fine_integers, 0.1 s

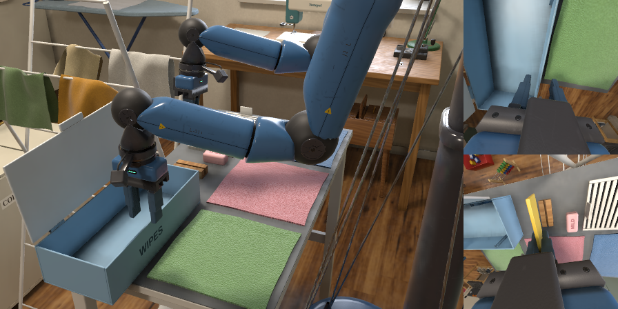R 534 -7 157, 1 18 -98, 1 -98 -18, 8. L 459 347 122, 0 0 -100, -100 1 0, 40. Base. Camera -4 1001 679, 34 -81 -48, -92 -38 -1
53445,-652,15687,-29622,-103,-146,805,45936,34703,12184,22075,-22330,5,4003,0,0,0

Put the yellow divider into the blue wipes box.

53439,-659,15703,-29622,-98,-162,0,45938,34611,11750,22074,-22329,3,2403,9,18,2
